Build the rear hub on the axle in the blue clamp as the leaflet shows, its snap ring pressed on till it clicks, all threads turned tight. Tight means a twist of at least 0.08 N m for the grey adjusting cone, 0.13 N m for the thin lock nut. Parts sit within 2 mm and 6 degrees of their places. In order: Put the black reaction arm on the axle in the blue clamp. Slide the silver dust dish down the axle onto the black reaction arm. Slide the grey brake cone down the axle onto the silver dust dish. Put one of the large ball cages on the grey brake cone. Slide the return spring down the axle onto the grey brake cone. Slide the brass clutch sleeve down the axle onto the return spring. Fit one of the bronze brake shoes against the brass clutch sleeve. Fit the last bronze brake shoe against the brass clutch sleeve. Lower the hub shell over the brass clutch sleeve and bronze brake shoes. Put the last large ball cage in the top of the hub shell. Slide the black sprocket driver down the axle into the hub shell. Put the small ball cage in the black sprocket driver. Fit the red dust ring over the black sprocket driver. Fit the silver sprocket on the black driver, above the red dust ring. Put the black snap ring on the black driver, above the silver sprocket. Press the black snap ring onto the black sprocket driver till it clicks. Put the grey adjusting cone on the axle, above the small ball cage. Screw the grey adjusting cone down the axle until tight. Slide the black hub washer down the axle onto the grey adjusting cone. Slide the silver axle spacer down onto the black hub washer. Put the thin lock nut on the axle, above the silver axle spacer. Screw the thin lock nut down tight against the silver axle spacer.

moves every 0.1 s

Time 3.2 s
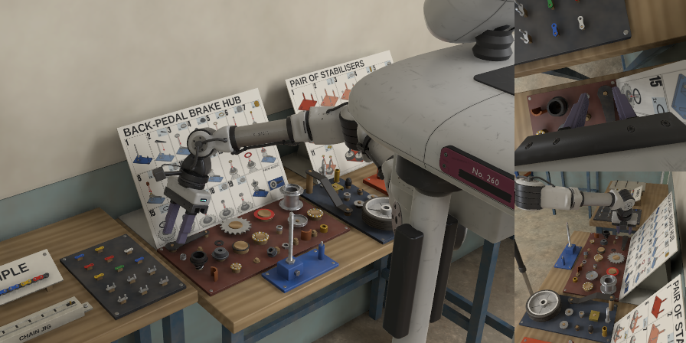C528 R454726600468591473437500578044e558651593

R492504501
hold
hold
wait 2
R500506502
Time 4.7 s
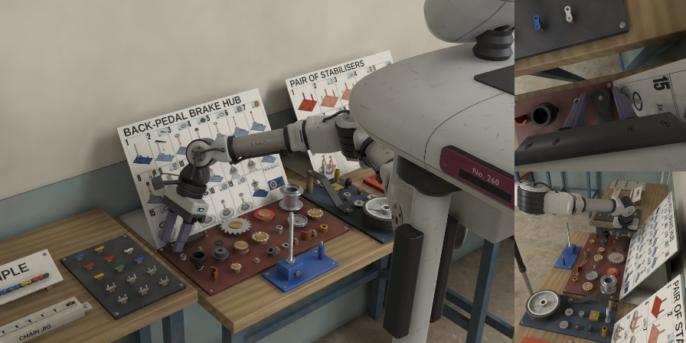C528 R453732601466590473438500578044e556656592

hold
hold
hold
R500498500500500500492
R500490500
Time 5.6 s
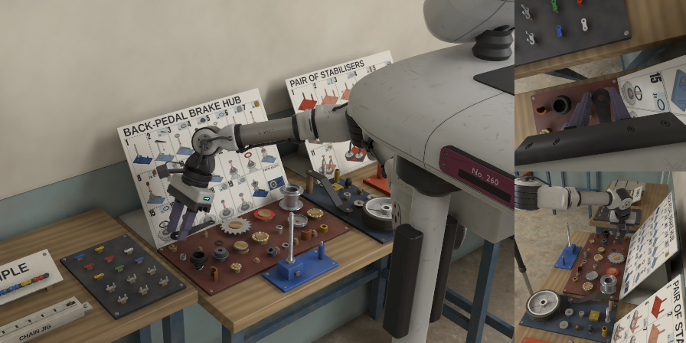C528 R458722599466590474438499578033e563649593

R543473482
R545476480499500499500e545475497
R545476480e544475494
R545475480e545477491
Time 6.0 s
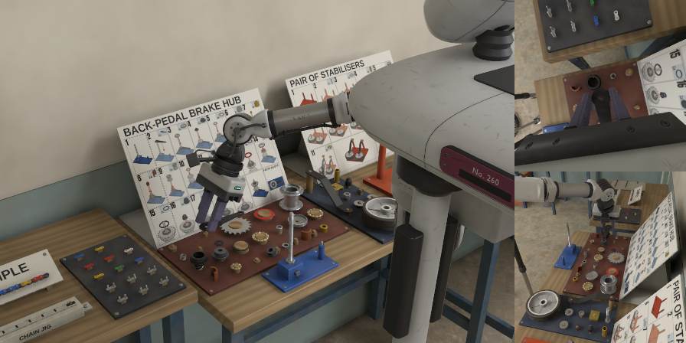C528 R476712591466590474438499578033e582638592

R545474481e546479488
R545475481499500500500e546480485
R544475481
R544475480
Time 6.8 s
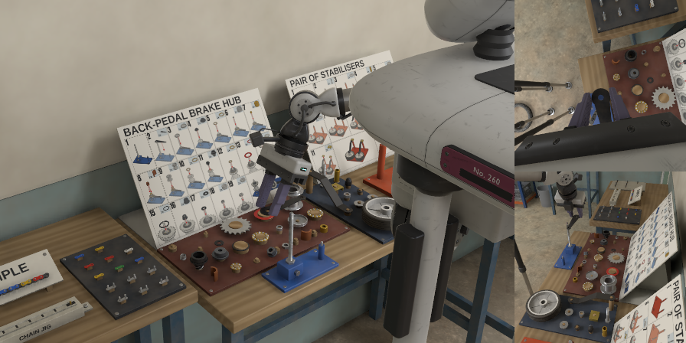C528 R509693576466590474438499578033e616625578

R504498498
hold
hold
R508500502
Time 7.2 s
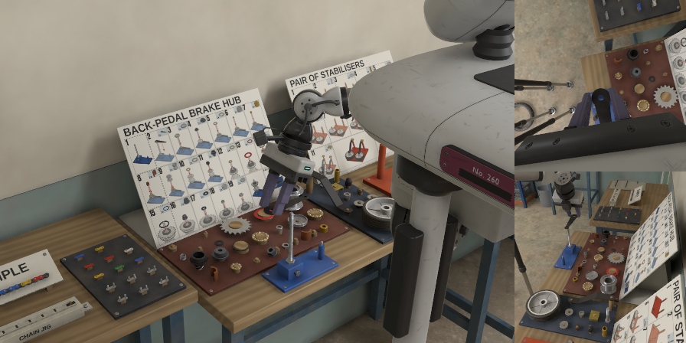C528 R510693576466590474438499578033e617625577

R516501503500500499500
R523502504500499499500
R523502504
R518503504
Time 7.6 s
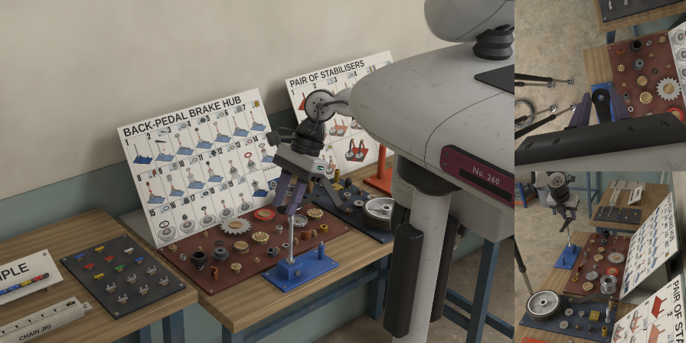C528 R518693577467591474437500578033e623626573

R511504502500500499500
R505506501
R501508500
R500512500
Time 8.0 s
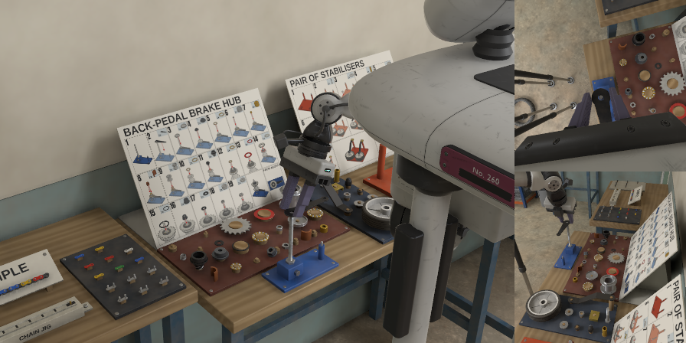C528 R521695578468591473437500578033e625627573

R500517500501500500500
R501525500
R500531500
R501535501
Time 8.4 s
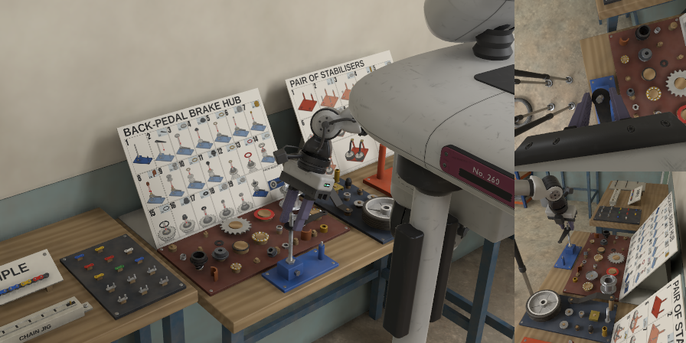C528 R520704578467591474437500578033e625632574

R501534501e495512506
R501530500
R501523500
R501513500
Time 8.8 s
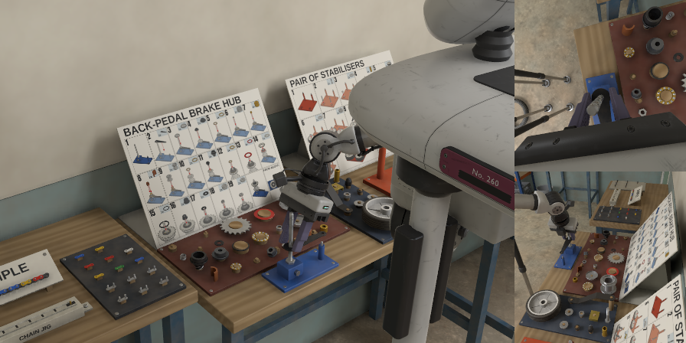C528 R520718578467591474437500578033e623637577

hold
hold
hold
R500503500
R500506500
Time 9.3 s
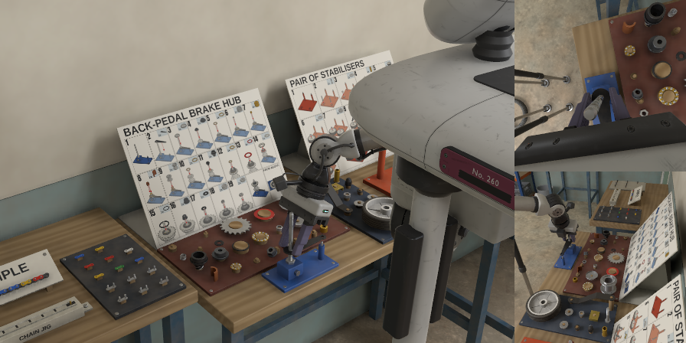C528 R520720578467591474437499578033e623637577

R500507500
R500507500
R500508500
R500508500
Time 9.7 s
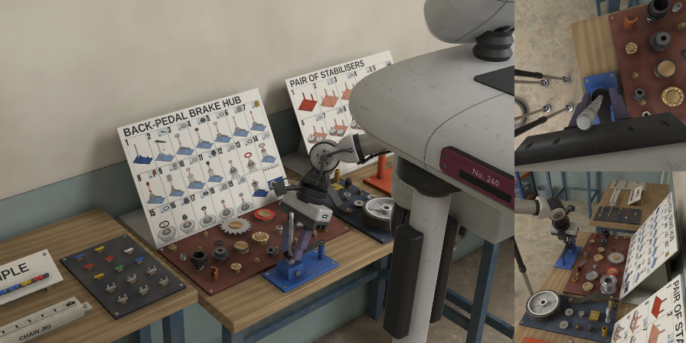C528 R520723578467591474437500578033e622639578

R500508500
R500507500
hold
hold
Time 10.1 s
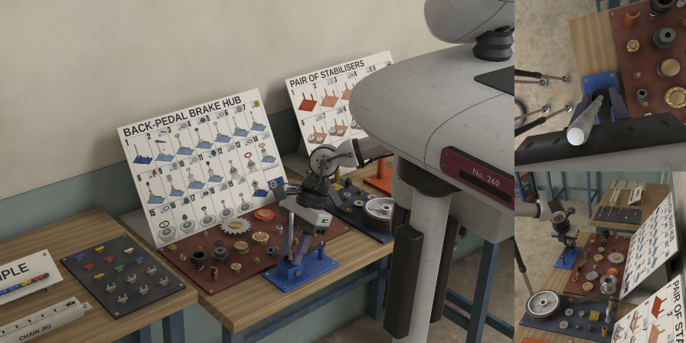C528 R520725578467591474437500578033e622640578

R500502500500500500510
R500502500500500500509
hold
hold
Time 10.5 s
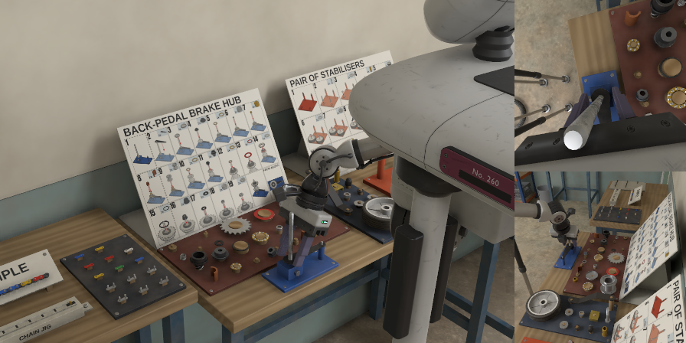C528 R520726578467591474437500578043e622641578

R500498500
R500491500
R500481501
R500467501
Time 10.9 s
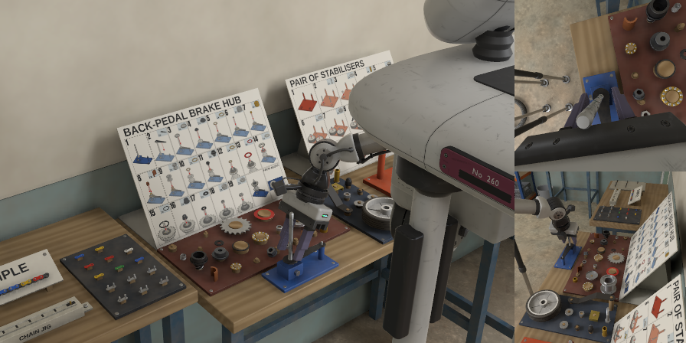C528 R520720578467591474437500578042e622639578

R500456500
R500450499
R500450502
R501456514499501500500
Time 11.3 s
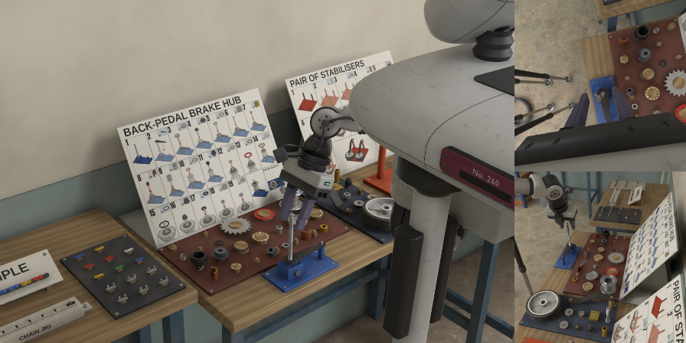C528 R521700579468591475437499578042e625630574

R503466528499501501518
R505482541499502501500
R506497548500502500500
R506509550500502500500
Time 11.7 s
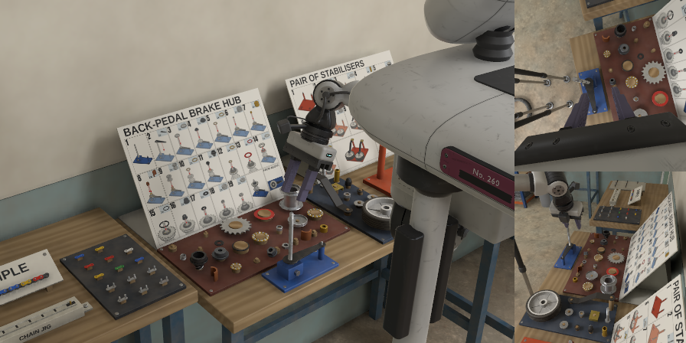C528 R523694593466591475439500579042e624630574

R506518548500502500500
R505527543500503500500e491517511
R505534538e490518511
R504539535501502500500
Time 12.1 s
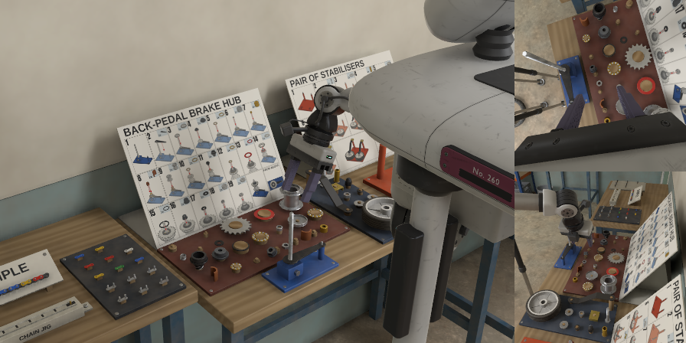C528 R525706613465590475442500581060e620637579

R504541533501502500500
R504541532501503500500
R504538530
R503531524500502500500
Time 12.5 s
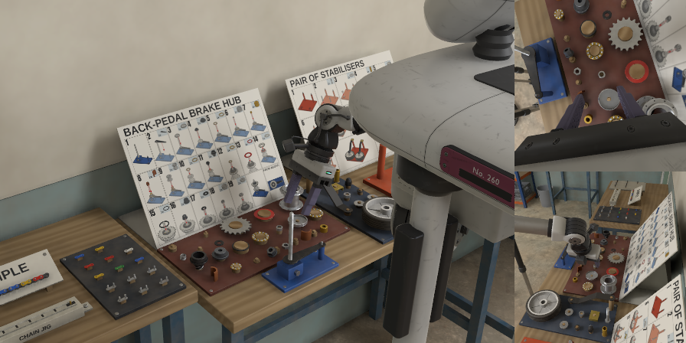C528 R527720624464590476444500583060e616648583

R502521516
R501511508
hold
hold
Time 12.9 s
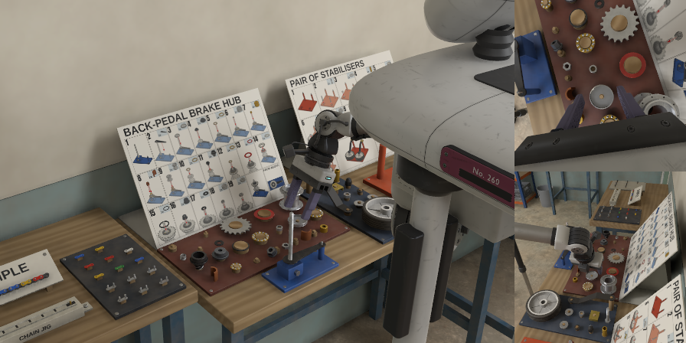C528 R527726629464590476445500583060e613652585

hold
R501507500
R501514500
R500515500
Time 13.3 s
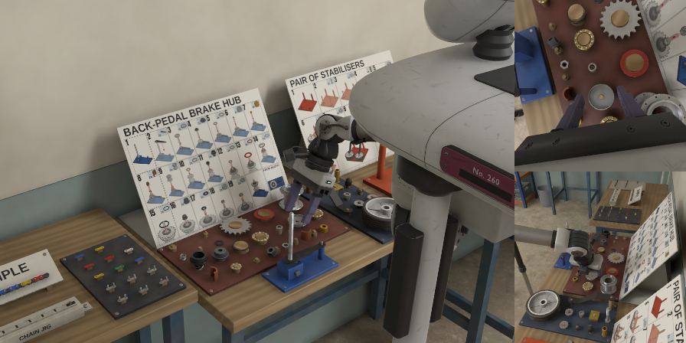C528 R527729629464590476445500584060e613654585

R500511500
hold
R500502500
R500500500
R500500500499500500483
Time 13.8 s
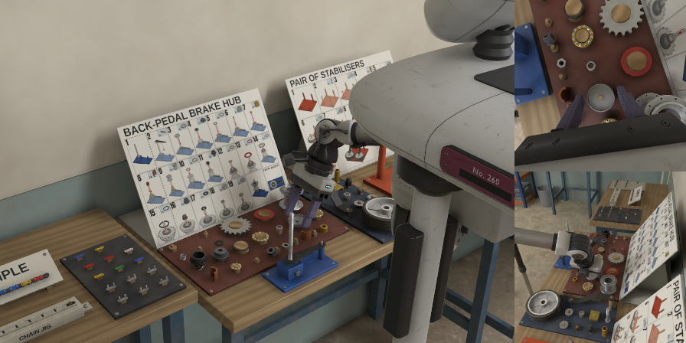C528 R527732629464590476445500583060e613655585

hold
hold
hold
hold
hold
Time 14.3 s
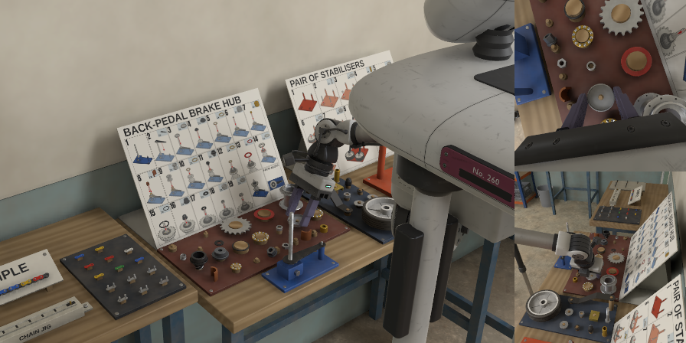C528 R527732629464590476445501583048e612656585

R500496500500500500494
R500487500
R499477494
R498469483
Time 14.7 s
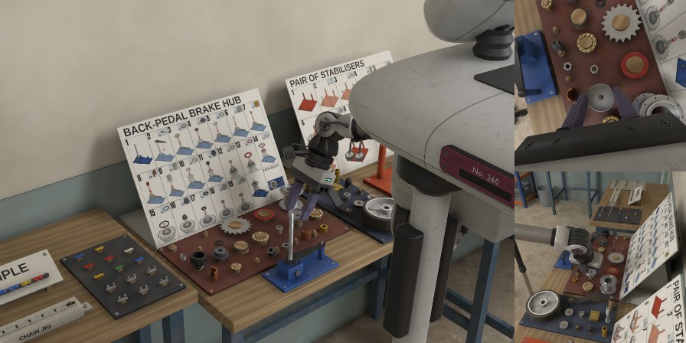C528 R527727628464590476445501584048e613653584

R497466472
R496467465
R495469461
R494470460
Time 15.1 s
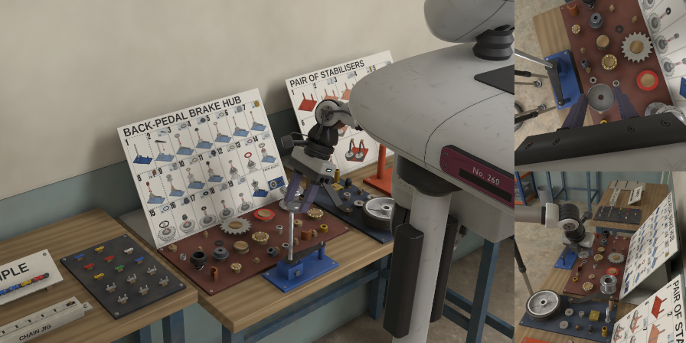C528 R525713615464590476445500583048e620643580

R495469460e511473488
R495469460e511474487
R495469460
R494470462
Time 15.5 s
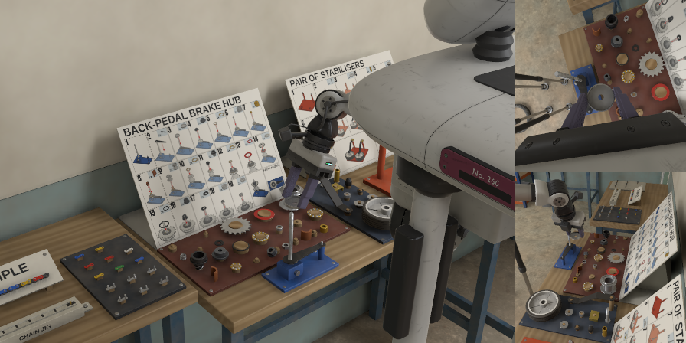C528 R523699596464590476445500583048e624633575

R495474467
R497481475
R498489485499500501500
R499495494
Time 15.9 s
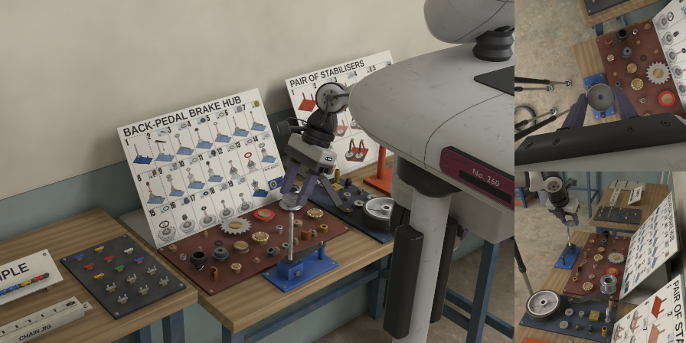C528 R522692587464590476445500583048e626627571

hold
hold
hold
R499501492
R498501484
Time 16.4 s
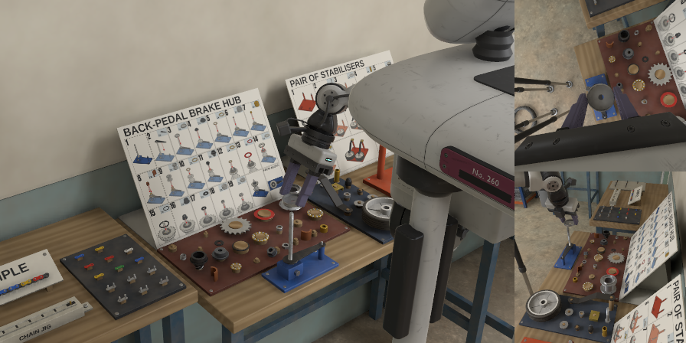C528 R521692585464590476445500583048e627627571

R498502480501500500500
R498502480
R498504486
R499505494
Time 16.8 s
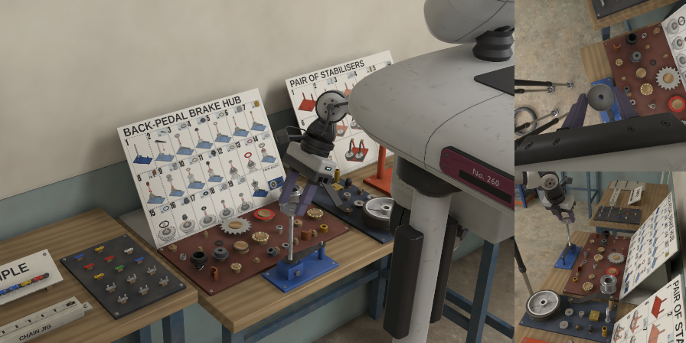C528 R520694578464590477445500583048e627625570

R500507499500500499500
R500509500
R500516500
R500524500
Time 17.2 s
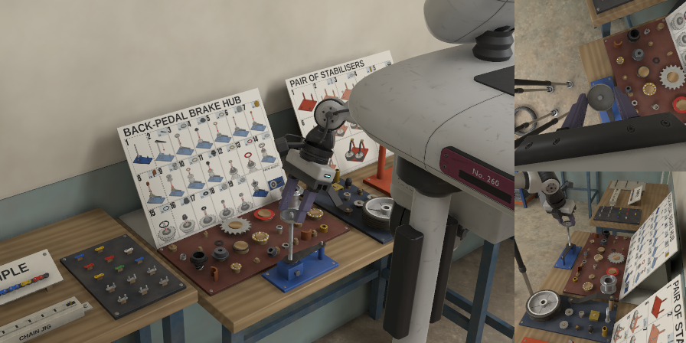C528 R520699578464590476445500583048e627627571

R500531500
R500534500
R500535500e497510507
R500534500e496510507
